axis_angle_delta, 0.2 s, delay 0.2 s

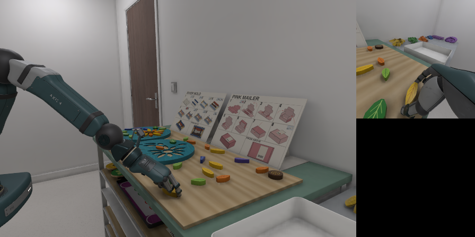R 649 -171 31, 42 31 -85, 58 -82 -2, 43, tips 15 6 124, 15 83 125, 6 44 67. Base. Camera 548 -818 362, 20 96 -17, 98 -21 -3

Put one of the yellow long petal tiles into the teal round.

position: -0.1 0.4 1.8; rotation: 0.47 -0.67 -0.58 4.9; gripper: 2.8; thumb: 0.0 0.5 0.0; index: 0.0 -0.5 0.0; middle: 0.0 0.0 0.0
